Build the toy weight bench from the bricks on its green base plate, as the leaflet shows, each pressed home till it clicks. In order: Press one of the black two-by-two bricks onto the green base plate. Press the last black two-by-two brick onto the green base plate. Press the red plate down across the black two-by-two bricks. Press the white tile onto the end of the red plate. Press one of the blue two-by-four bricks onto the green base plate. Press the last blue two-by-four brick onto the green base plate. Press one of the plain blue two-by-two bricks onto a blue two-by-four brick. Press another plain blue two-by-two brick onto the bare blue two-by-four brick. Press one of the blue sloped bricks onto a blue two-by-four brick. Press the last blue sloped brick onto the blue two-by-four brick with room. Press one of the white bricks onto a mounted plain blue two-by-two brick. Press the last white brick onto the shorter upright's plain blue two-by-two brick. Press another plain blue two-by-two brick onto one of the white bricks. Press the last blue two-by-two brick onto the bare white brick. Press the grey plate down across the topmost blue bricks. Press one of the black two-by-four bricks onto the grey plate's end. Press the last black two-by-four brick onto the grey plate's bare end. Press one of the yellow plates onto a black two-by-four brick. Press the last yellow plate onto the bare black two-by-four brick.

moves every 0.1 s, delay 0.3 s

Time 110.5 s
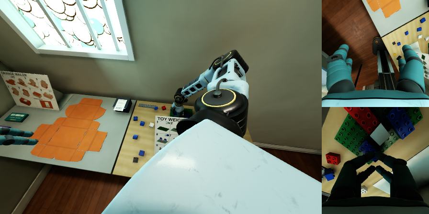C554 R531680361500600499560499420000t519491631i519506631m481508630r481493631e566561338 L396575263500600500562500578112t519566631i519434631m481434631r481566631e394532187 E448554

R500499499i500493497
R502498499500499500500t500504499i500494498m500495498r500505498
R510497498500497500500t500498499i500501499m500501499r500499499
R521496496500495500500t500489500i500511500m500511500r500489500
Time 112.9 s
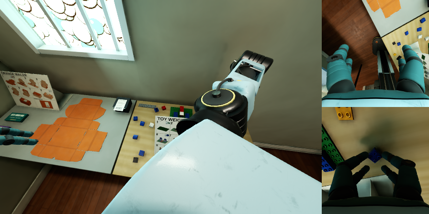C554 R592683352500600499594500465028t519478631i519522631m481522631r481478631e577556331 L396575263500600500562500578112t519566631i519434631m481434631r481566631e393532187 E448554

hold
R499499498
R499499497
hold
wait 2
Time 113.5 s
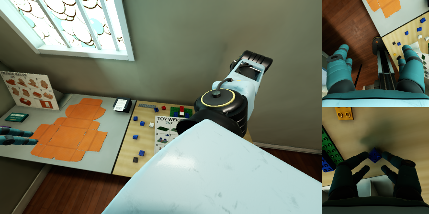C554 R592683352500600499594500465028t519478631i519522631m481522631r481478631e577556331 L396575263500600500562500578112t519566631i519434631m481434631r481566631e393532187 E448554

R500508499500499500500
R500516500
R500520500501499500500
R500519500t500506500i500495500m500495500r500505500
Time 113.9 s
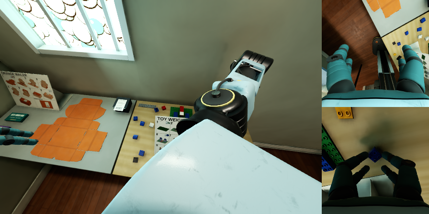C554 R592683352500600500594500465028t519478631i519522631m481522631r481478631e578556331 L396575263500600500562500578112t519566631i519434631m481434631r481566631e393532187 E448554

R500513499
Rt500506500i500495500r500505500
R501502498t500506500i500495500m500495500r500505500
Rt500506500i500495500m500495500r500505500
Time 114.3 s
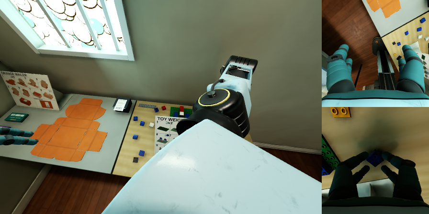C554 R592689352499600500594500466026t519479631i519521631m481521631r481479631e571562335 L396575263500600500562500578112t519566631i519434631m481434631r481566631e393532187 E448554

Rt500506500i500495500m500495500r500505500
Rt500501500i500495500m500498500r500505500
Rt500505498i500494498m500494498r500506498
Rt500513494i500481491m500481491r500518491
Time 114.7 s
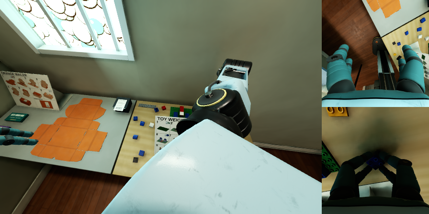C554 R591691352500600500594500466012t519487631i519515631m481515631r481485631e570565335 L396575263500600500562500578112t519566631i519434631m481434631r481566631e393532187 E448554

Rt500521489i500471483m500470483r500529483
Rt500521487i500468479m500468480r500531480
Rt499517490i500473483m500472483r500528483
Rt498512494i500479489m500477488r500522488
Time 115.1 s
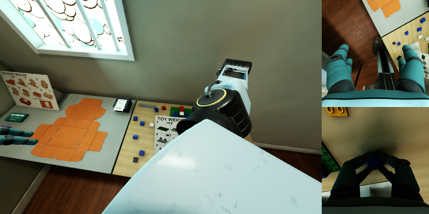C554 R592691352500600500594500466006t519490631i519512631m481513631r481488631e570565335 L396575263500600500562500578112t519566631i519434631m481434631r481566631e393532187 E448554

R500490499t498510495m500478488
R500476498t498511495m500477488r500523488
R497466498500498500500e529464483 Le501500501
R490465499500492500500t498514493i500476486m500474485r500526485
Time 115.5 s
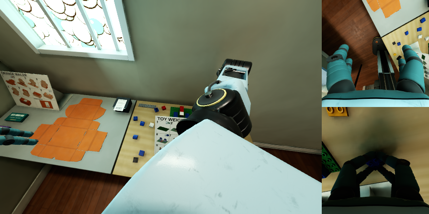C554 R591691352500600500594500466001t520493629i519510630m481512630r481489630e570565335 L396575263500600500562500578112t519566631i519434631m481434631r481566631e393532187 E448554

R478468504500482500500t498516492i500473484m500471483r500529483
R462474508500470500500t498518490i500470481m500469480r500531480
R449483509499461500500
R442491509499456500500t498517491i501470481m501469481r501531480
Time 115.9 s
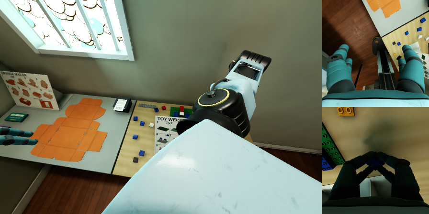C554 R590682351500600500595500468002t520493629i519510630m481512630r481489630e578555331 L396575263500600500562500578112t519566631i519434631m481434631r481566631e393532187 E448554

R440498508499455500500i501470481m501470481r501531480
R441502507499455501500
R446506506499459501500
R457509505500467501500
